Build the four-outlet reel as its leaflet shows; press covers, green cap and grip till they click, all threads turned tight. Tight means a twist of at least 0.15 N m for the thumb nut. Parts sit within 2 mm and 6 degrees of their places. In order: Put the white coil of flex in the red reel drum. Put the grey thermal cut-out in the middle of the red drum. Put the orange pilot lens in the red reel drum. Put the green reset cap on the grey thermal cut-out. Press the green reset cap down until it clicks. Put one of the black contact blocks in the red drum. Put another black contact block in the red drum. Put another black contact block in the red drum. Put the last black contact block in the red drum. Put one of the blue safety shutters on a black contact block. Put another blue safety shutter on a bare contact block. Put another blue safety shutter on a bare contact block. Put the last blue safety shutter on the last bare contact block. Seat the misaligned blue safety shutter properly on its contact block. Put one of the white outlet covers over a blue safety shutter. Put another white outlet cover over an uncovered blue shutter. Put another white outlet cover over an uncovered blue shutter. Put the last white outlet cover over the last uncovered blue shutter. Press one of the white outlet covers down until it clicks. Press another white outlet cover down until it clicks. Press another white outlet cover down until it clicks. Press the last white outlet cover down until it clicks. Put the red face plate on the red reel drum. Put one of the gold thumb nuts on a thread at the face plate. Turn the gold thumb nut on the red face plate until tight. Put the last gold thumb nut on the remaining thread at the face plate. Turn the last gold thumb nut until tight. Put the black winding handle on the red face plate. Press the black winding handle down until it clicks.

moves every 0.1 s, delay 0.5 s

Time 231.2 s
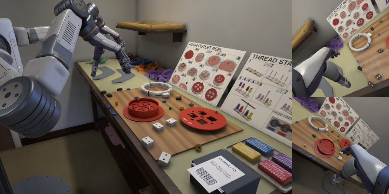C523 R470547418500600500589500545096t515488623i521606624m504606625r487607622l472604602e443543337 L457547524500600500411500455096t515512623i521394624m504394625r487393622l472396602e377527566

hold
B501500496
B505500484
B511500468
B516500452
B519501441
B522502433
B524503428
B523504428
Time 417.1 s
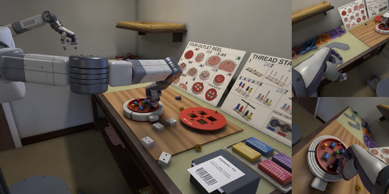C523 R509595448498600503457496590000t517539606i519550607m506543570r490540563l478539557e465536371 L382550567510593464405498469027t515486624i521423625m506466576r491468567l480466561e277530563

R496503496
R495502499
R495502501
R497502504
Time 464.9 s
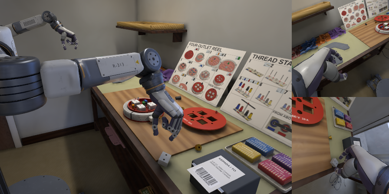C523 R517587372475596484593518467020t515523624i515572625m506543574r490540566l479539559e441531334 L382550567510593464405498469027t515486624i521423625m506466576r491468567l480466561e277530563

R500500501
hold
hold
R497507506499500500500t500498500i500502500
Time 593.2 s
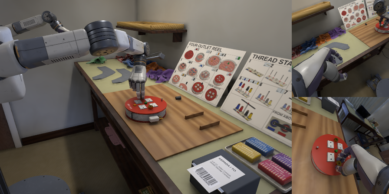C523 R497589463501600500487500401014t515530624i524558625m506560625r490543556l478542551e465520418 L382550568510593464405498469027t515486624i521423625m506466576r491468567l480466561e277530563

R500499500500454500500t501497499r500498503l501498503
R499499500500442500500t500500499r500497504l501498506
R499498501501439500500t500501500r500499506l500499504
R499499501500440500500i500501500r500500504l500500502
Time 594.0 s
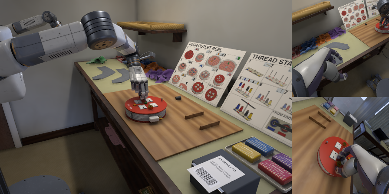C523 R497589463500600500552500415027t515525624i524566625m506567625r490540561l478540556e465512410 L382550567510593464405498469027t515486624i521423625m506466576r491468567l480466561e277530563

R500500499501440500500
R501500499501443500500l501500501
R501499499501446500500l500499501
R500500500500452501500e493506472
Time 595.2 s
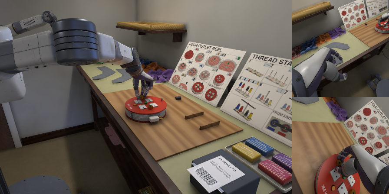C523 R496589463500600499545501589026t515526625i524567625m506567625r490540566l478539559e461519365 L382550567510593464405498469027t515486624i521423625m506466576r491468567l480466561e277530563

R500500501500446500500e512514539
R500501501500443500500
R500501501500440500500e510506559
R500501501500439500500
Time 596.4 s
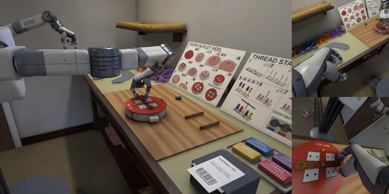C523 R497589463499600501400499496026t515526625i524567625m506567625r490540566l478539559e468535409 L382550567510593464405498469027t515486624i521423625m506466576r491468567l480466561e277530563

hold
Rt500506500i500496501m500495500
hold
Rt500506500i500495500m500495500
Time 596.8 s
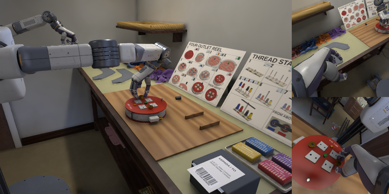C523 R497589463500600500409500459026t515526625i524567625m506567625r490540566l478539559e467532417 L382550568510593464405498469027t515486624i521423625m506466576r491468567l480466561e277530563

Rt500505500i500493500m500495500
Rt500500499i500493500m500495500
Ri499494500m500499500
R500500500t501507498i499498498m500498498
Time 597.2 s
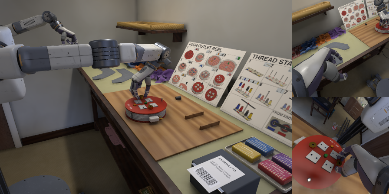C523 R497589463500600500409500459020t515530625i524565626m506564625r490540566l478539559e467532417 L382550568510593464405498469027t515486624i521423625m506466576r491468567l480466561e277530563

Rt501514497i498497498m500496498r500500497l501501498
Rt501515497i499496498m500495498
Rt501512497r500500497l501501497
R499500500500508500500i499494498m500494498r500500497e501497497
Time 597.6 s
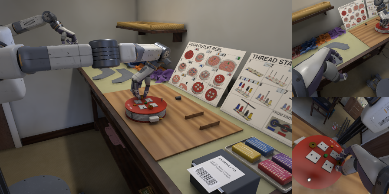C523 R497589463500600500409500459016t515530625i525559627m506561626r490540566l478539559e467532417 L382550567510593464405498469027t515486624i521423625m506466576r491468567l480466561e277530563

R499500500500529500500r500500497l500500498
R500500500500549500500r500500497l500500498
R500500499501558501500e508503450
R500500500501560500500r500500497l500501498
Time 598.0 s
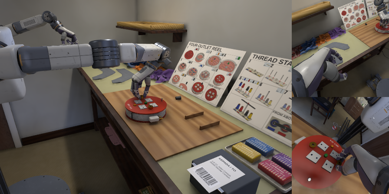C523 R497589463501600500409500459013t515533625i524560626m506562626r490540564l479540557e467532417 L382550568510593464405498469027t515486624i521423625m506466576r491468567l480466561e277530563

R500500500500560500500e500494435
R500500500500561500500t502513496i499493498m499493497r500501497l500501498
R500500500501561500500t502511497i499494498m500494497l500501498
R500500500501559500500t502513496i498493498e489490444
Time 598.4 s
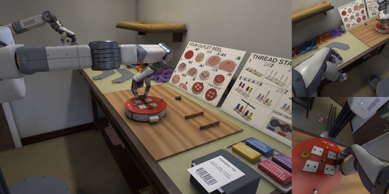C523 R497589463500600499401501511013t515532624i524560626m506561626r490540560l479540555e469533406 L382550567510593464405498469027t515486624i521423625m506466576r491468567l480466561e277530563

R500500500501556500500t502512497i498494498r500501499l500501498
R500500500501552500500t502513496l500500499e488478467
R500500501501546500500t502514496i499492498m499492497r499501499e489472479
R500500501501540500500t502513496i499493497m499493497r499501499
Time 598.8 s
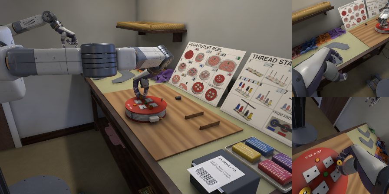C523 R497589463500600499439501579013t515533624i525560626m506561625r490541557l478541552e468531382 L382550567510593464405498469027t515486624i521423625m506466576r491468567l480466561e277530563

R500500501500536500500t502514496
R500500500500535500500t501510497i498495498m500495498e496480501
R500500500500534500500r500501500e498492499
R500500500500534500500e501505499
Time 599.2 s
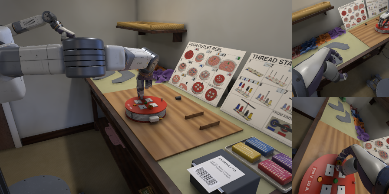C523 R497589463500600499505501600013t515533624i524560626m507561625r490542556l478542551e463523368 L382550567510593464405498469027t515486624i521423625m506466576r491468567l480466561e277530563

R500500500500535500500t502512496i499493498m500494497e504515502
R501500501500541500500t503513496m500492497e507518508
R501500501500550500500t503514496i499492498
R501500501500557499500
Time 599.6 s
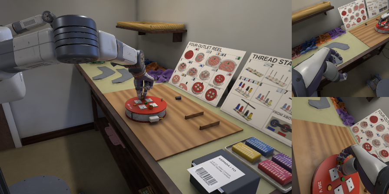C523 R496589463500600500549501587013t514533624i524560625m506562625r490543556l478542551e461515367 L382550568510593464405498469027t515486624i521423625m506466576r491468567l480466561e277530563

R501500501500560499500i498492497
R501500501500561500500e510498554
R501500500500561500500e506495557
R500500500499562500500e503496558
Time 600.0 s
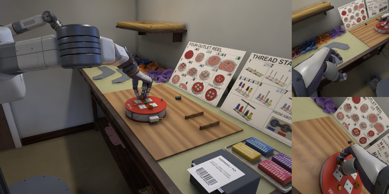C523 R496590463499600500587501550013t515533624i525560626m506561625r490543556l478542551e463520370 L382550567510593464405498469027t515486624i521423625m506466576r491468567l480466561e277530563

R500499500499562500500
R500500500499562501500i498494498e499507551
R500500500499560501500e494497549
R500500500499560500500t502515495i498493498e491493544
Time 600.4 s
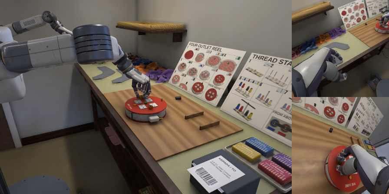C523 R497590463500600501596501472013t515532625i524559625m506561625r490543556l478542551e467520389 L382550567510593464405498469027t515486624i521423625m506466576r491468567l480466561e277530563

R500499500500559500500e491495537
R500499500500545500500
R500499500500523500500
hold
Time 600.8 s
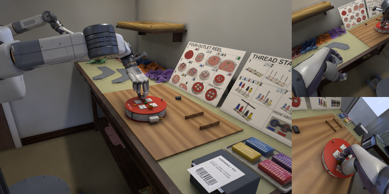C523 R497590463500600500545500411013t515532625i524560625m506561625r490543556l478542551e467520409 L382550567510593464405498469027t515486624i521423625m506466576r491468567l480466561e277530563

hold
Rt501512497i499494498m499494498
R500500500500501500500t501507499i499496499m500496499
R500500500500504500500t500502500i500499500m500499500e499499502
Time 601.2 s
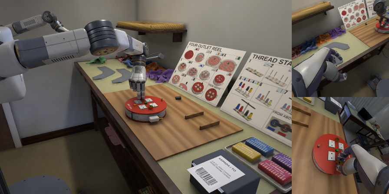C523 R497590463500600500487500401013t515533624i524560626m506561625r490543556l478542551e465520419 L383550568510593464405498469027t515486624i521423625m506466576r491468567l480466561e277530563

R499500500500505500500t500499500i500502500m501501500e498496503
R500500500500500500500t500497500i500504500m500504500e498494502
R500500500500489500500t500494499i500507499m500506499r500499501l500500501e498490499
R500499500500468500500t501494499i499507499m500506499r500498503l501498504
R500499500500451500500t500497500i500504500m500503500r500499503l500499503
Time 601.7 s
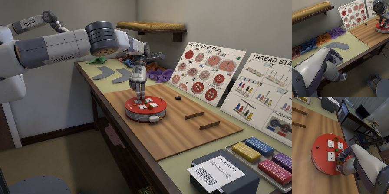C523 R497589463500600500485500401014t515532625i524560626m506561626r490543556l478542551e465520420 L382550567510593464405498469027t515486624i521423625m506466576r491468567l480466561e277530563

R499499500500442500500t500499500i500501500r500498506l501498505
R500499499500440500500r500499505l500500503
R500499499500440500500r500500504l500500503
R500499500500440500500r500500502l500500502
